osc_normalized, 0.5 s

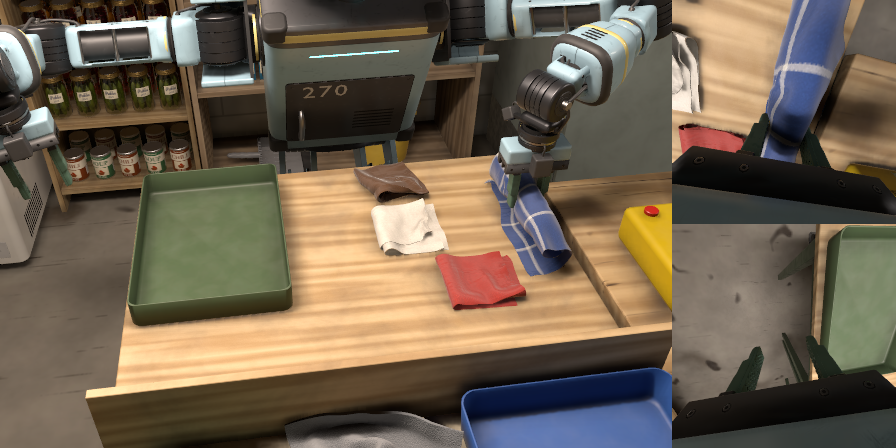R 388 -555 158, -1 17 -99, -17 97 17, 60. L 435 272 69, -1 0 -100, 0 100 0, 40. Base. Camera 1413 -197 832, -78 10 -62, 14 99 -1

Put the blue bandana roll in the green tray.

[0.000, 0.000, 0.000, 0.000, 0.000, 0.000, -0.09, -0.003, -0.022, 0.116, 0.000, 0.000, 0.000, 0.38, 0.000, 0.000, 0.000]
